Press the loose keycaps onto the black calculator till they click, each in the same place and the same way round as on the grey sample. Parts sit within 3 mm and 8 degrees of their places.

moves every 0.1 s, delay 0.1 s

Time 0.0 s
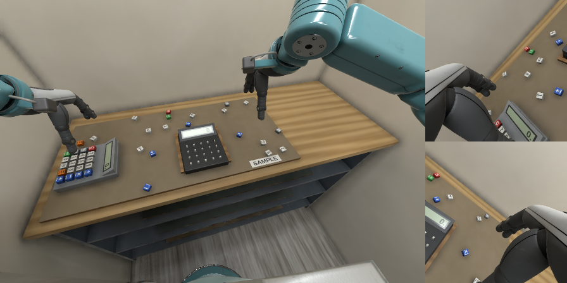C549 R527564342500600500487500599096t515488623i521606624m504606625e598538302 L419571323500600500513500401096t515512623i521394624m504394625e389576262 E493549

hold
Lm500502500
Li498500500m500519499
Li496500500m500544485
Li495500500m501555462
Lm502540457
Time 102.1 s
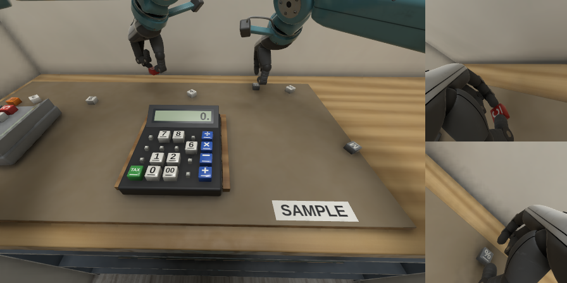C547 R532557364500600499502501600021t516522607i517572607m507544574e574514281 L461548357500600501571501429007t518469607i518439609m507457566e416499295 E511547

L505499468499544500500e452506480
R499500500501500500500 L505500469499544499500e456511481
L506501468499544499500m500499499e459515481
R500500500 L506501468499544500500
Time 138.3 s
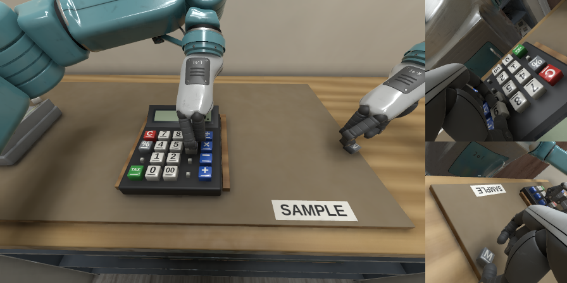C547 R569558305500600500408500461021t517521606i517572607m506544574e616536259 L492555304500600499503501600008t517469606i518438607m507455562e432519307 E511547

L499500500
L499495500
L500491500
L500488500
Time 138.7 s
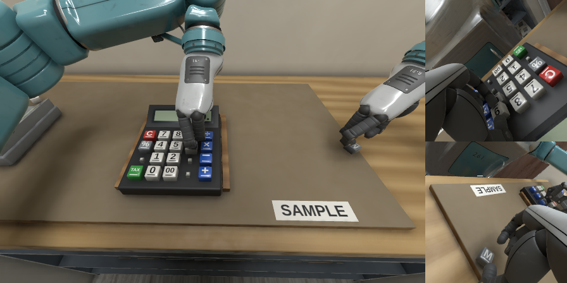C547 R569558305500600500408500461021t517521606i517572607m506544574e616536258 L492554304500600499503501600008t517469607i518439608m507455562e432518307 E511547

L500492500
hold
hold
L494495502
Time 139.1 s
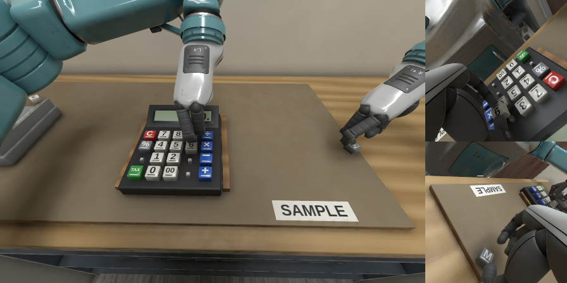C547 R569558305500600500408500461021t517521606i517572607m506544574e616536259 L492551304500600499503501600008t517469607i518439608m507455562e432518307 E511547

L486489504
L473489508e480495496
L462492512e471497494
L454496514e465497491
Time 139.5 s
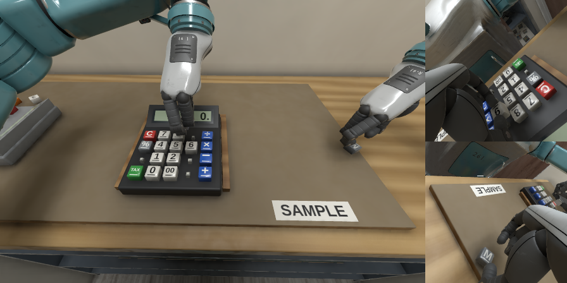C547 R569558305500600500408500461021t517521606i517572607m506544574e616536259 L484547306500600499503501600008t517469607i518439608m507455562e424516305 E511547

L450499515e463489486
L448505515e463484482
L449512516e465489482
L452524515501500500500e469501486
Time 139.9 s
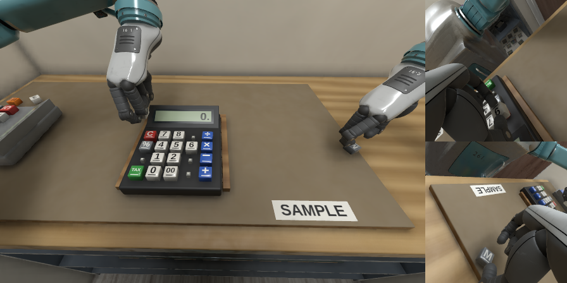C547 R569559305500600500408500461021t517521606i517572607m506544574e616536259 L463549313501600499503501600008t517469607i518439608m507455562e409512299 E511547

L457533513e471513489
L468531509
L480523506
L491514503
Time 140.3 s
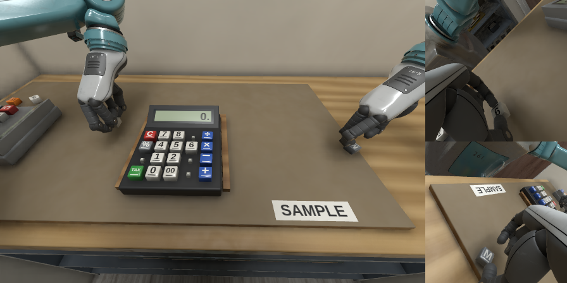C547 R569558305500600500408500461021t517521606i517572607m506544574e616536259 L446560318501600500503500600008t517469607i518439608m507455562e400517295 E511547

L497507501
L500503500
hold
hold
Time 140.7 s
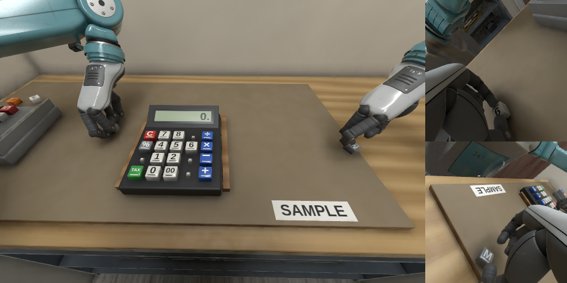C547 R569558305500600500408500461021t517521606i517572607m506544574e616536259 L445563318501600500503500600008t518469607i518439608m507455562e399518295 E511547

Lt500499499i501504499
Lt499500500i500501500
Lt500501500i500499500
Lt500502500i500498500
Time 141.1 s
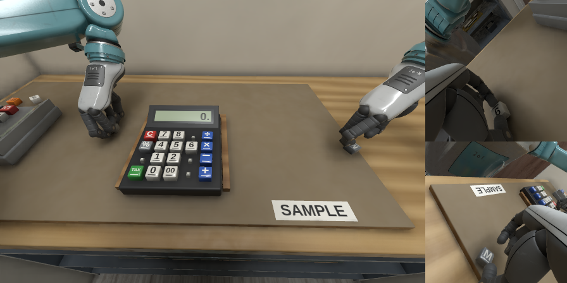C547 R569558305500600500408500461021t517521606i517572607m506544574e616536259 L445563318500600500503500600008t517470607i518438608m507455562e399518295 E511547

Lt500503501i500497500
Lt500504501i500497500
Lt499508500i499491500m500501504
Lt499506500m500502507
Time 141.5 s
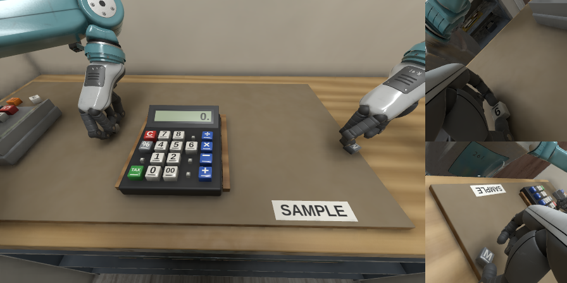C547 R569558305500600500408500461021t517521606i517572607m506544574e616536259 L445563318500600500503500600014t517474608i518435608m507455562e399518295 E511547

Lt499503499i499495499m500501508
Lt500500499m500500506
Lm499500505
hold
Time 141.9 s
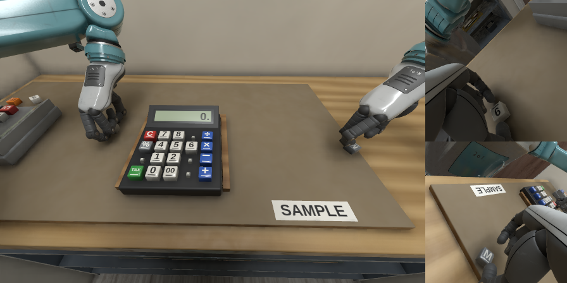C547 R569558305500600500408500461021t517521606i517572607m506544574e616536259 L445563318500600500503500600021t517478607i517428607m507456571e399518295 E511547

L500499500m500500502
L500496500
L500491500
L500487500e502489498
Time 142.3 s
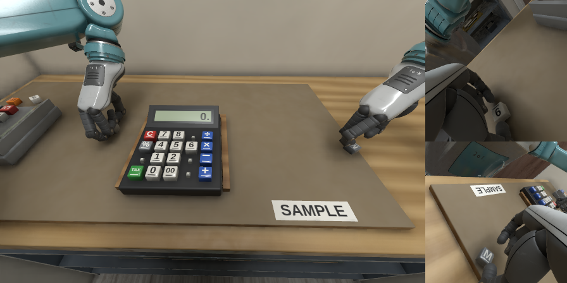C547 R569558305500600500408500461021t517521606i517572607m506544574e616536259 L445562318500600500503500600021t517478606i517428607m506456574e400518295 E511547

L500488500500497500500e502486497
L500494500500493500500
L500498500500485500500
L500501501500475501500
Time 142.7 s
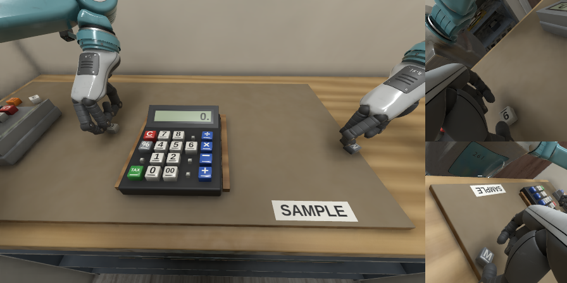C547 R569558305500600500408500461021t517521606i517572607m506544574e616536259 L445558318500600500496500600021t517478606i517428607m506456574e399515294 E511547

L500501502500466500500
Re500501500 L499500501500462500500e477503483
L499499501500460500500
L499500501500459500500
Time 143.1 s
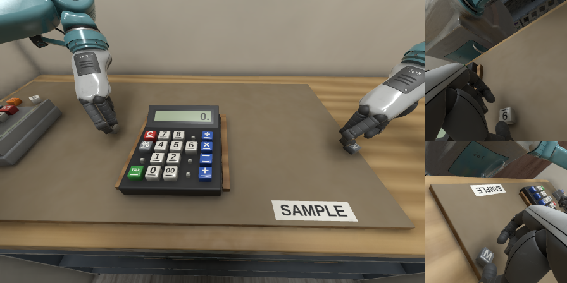C547 R569558305500600500408500461021t517521606i517572607m506544574e616536259 L445558319499600500448500586021t517478606i517428607m506456574e390516287 E511547

L499500501500459499500e473506474
L499500501500459499500
L499500500500461500500
L499500500500464500500
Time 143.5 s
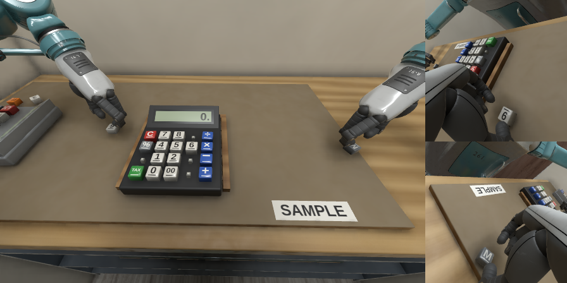C547 R569559305500600500408500461021t517521606i517572607m506544574e616536259 L445559319500600500409500541021t517478606i517428607m506456574e380520277 E511547

L499500501500470499500
L499500500500479499500
L499500500500489500500
L500500500500496500500
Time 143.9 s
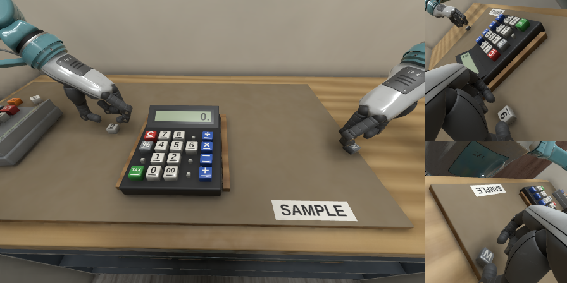C547 R569559305500600500408500461021t517521606i517572607m506544574e616536259 L444559319500600500400500504021t517478606i517428607m506456574e375523271 E511547

hold
L500500500
hold
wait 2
L500507500500502500500t501495500i501505500
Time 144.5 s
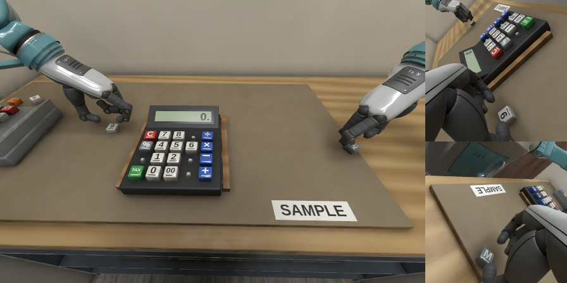C547 R569559305500600500408500461021t517521606i517572607m506544574e616536259 L444559319500600500400500502021t517478606i517428607m506456574e375523271 E511547

L500514500500504500500
L500512500i500505500
L500506500t500498500i500505501
L500502500500501500500
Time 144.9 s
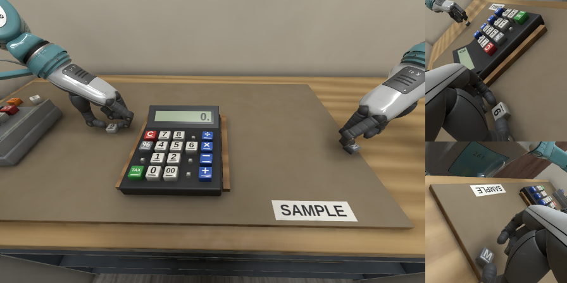C547 R569559305500600500408500461021t517521606i517572607m506544574e616536259 L444563319500600500400500505013t518473607i517434608m506456574e375524271 E511547

Lt500498500i501505500
Lt500497500i501506500
Lt500497500i501506500
Lt500501499i500501499
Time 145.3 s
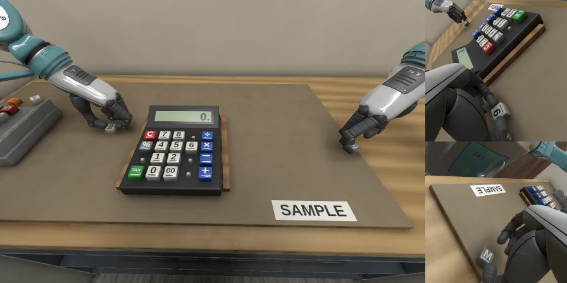C547 R569559305500600500408500461021t517521606i517572607m506544574e616536259 L444563320500600500400500506008t517471607i518440609m506456574e375524271 E511547

Lt500499499i500502498m500500499
Lt500496498i500503497m500500497
L501498500
L506491498t501496498i501505498m500500497
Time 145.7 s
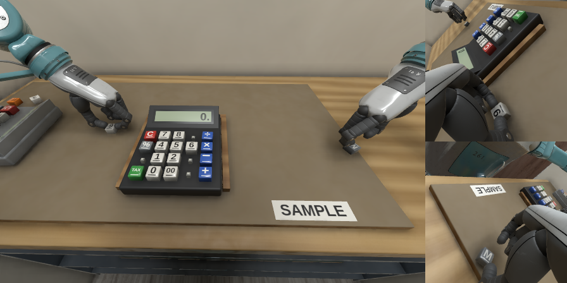C547 R569559305500600500408500461021t517521606i517572607m506544574e616536259 L444563320500600500400500506007t518470606i518439608m507456572e375524271 E511547

L514482496t500497499m500500497
L526472492500499500500m500500497
L538466489500498500500m500500497
L546471487
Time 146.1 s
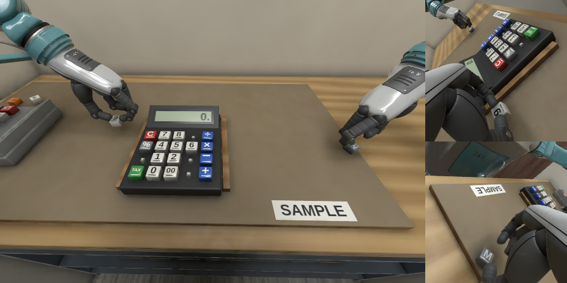C547 R569559305500600500408500461021t517521606i517572607m506544574e616536259 L455552317500600500400500505007t518470607i518439608m507456568e379518275 E511547

L550481486500499500500m500500497
L551491486500498500500
L551497486m500500497
L548501486500499499500
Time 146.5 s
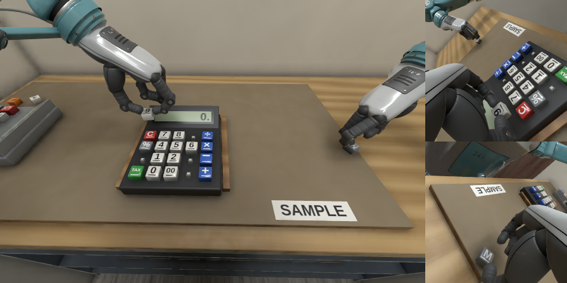C547 R569559305500600500408500461021t517521606i517572607m506544574e616536259 L476547311499600500400499503007t518470607i518439608m507456565e389510284 E511547

L542503488500499499500
L531505491t499497498m500499499e520487509
L519506494e513492505
L509504497
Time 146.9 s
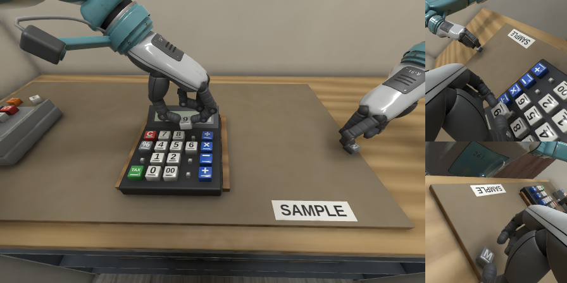C547 R569558305500600500408500461021t517521606i517572607m506544574e616536259 L490548306499600500400499502007t518469607i518439608m507455563e398504288 E511547

hold
hold
hold
hold
L500507500500501501500
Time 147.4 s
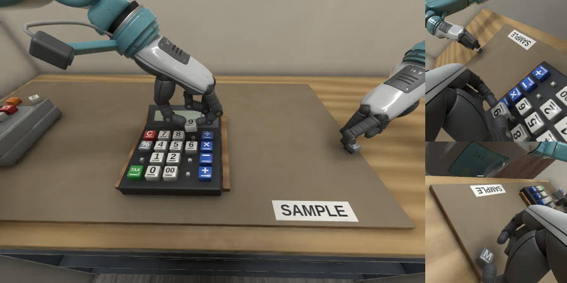C547 R569558305500600500408500461021t517521606i517572607m506544574e616536259 L491549306500600500400500502007t518469607i518439608m507455563e398505289 E511547

L501514500500501502500
L501514500500501502500
L500509500
L500507500
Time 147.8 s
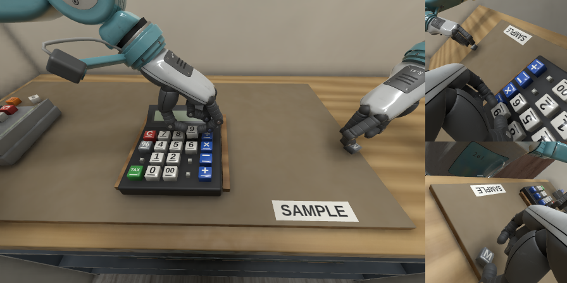C547 R569558305500600500408500461021t517521606i517572607m506544574e616536259 L491553306498600500400498503007t518469607i518439608m507455563e399506290 E511547

L500506500
hold
hold
L500497500
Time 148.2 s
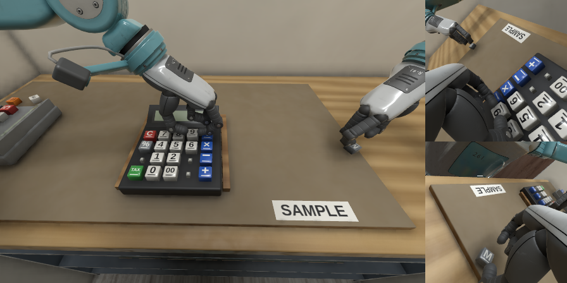C547 R569558305500600500408500461021t517521606i517572607m506544574e616536259 L491555306498600500400498503007t518470607i518439608m507455563e399506290 E511547

L500492500
L500488500
L500488500
L500492500
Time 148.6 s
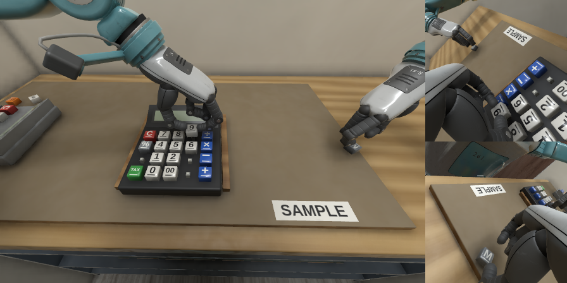C547 R569558305500600500408500461021t517521606i517572607m506544574e616536259 L491550306498600500400498503007t518469607i518439608m507455563e399505290 E511547

hold
hold
hold
L500505500
L500509500e500500500
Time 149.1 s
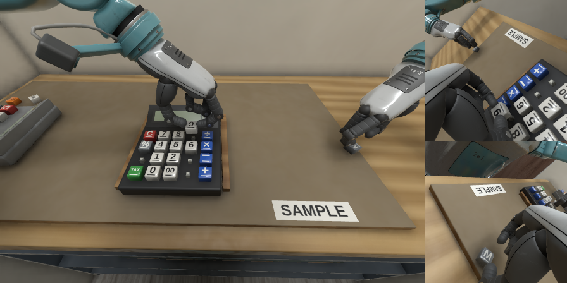C547 R569558305500600500408500461021t517521606i517572607m506544574e616536259 L491550306498600500400498503007t518469607i518439608m507455563e399505290 E511547

L500510501
L500508500
L499507500
L500506500
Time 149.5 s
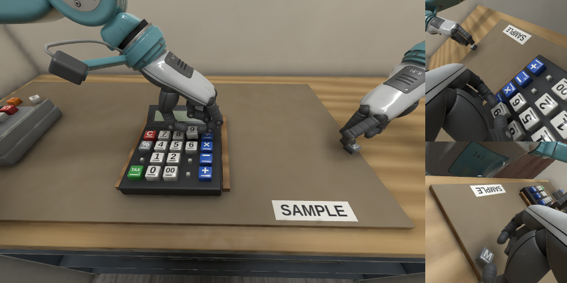C547 R569558305500600500408500461021t517521606i517572607m506544574e616536259 L491554306498600500400498503007t518469607i518439608m507455563e399506290 E511547

hold
L500502500
hold
hold
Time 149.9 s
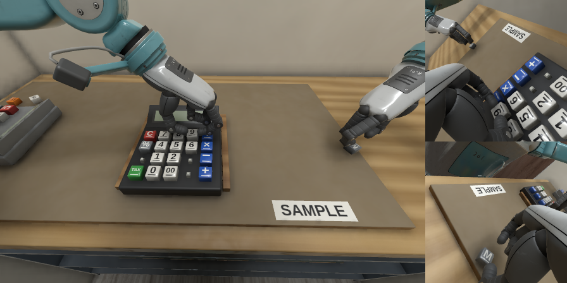C547 R569558305500600500408500461021t517521606i517572607m506544574e616536259 L491555306498600500400498503008t518470607i518439608m507455563e399507290 E511547

L500503500t500499499i501503499
L500504500t501500500i500501500
Lt500501500i500499500
Lt499502500i499498500
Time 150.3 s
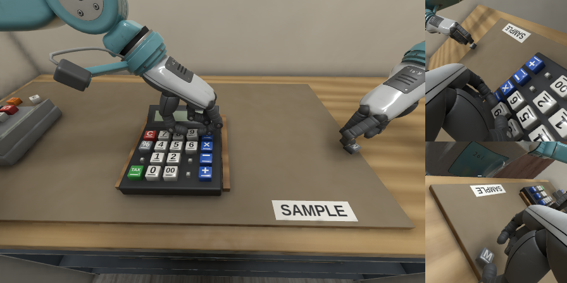C547 R569558305500600500408500461021t517521606i517572607m506544574e616536259 L491555306498600500400498503008t518470607i518439608m507455563e399507290 E511547

Lt499503500i499497501
L499502500t499503500i499496501
L498498500500500501500t499504501i499494502
L496494500500500502500t500503500i500494501
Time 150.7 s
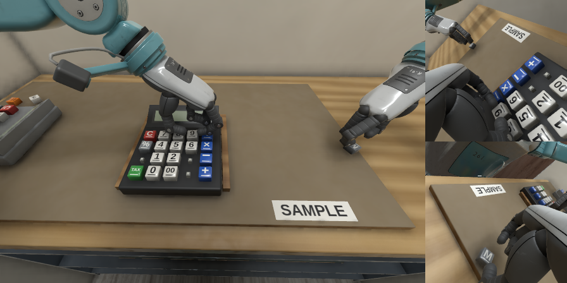C547 R569558305500600500408500461021t517521606i517572607m506544574e616536259 L490555306498600500400498503013t517474607i518436608m507455563e399507290 E511547

L492494500501500504500t500501500i499495501m500500501
L488498500501500506500t500498500i500499500m500501505
L491507501t500498500m500500506
L496514501t500498499i500501499m500500506
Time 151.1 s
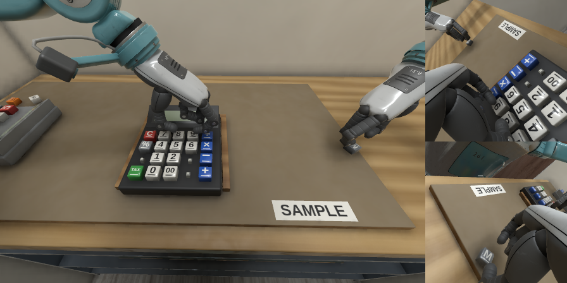C547 R569558305500600500408500461021t517521606i517572607m506544574e616536259 L487554306492600501400492503014t517474607i517433608m507456567e398506289 E511547

L499512500m500500506e499501500
hold
Li500500503
L497508500
